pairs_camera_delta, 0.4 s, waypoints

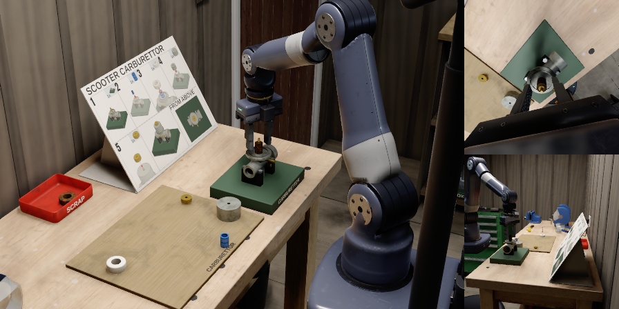R 67 -31 1831, 0 87 49, 84 -27 47, 43. Base. Camera 1017, 0 -87 -50

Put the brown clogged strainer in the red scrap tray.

position x=+0 y=+4 z=+2 grip=-28 | base forward=+0 left=+0 turn_left=+0.0
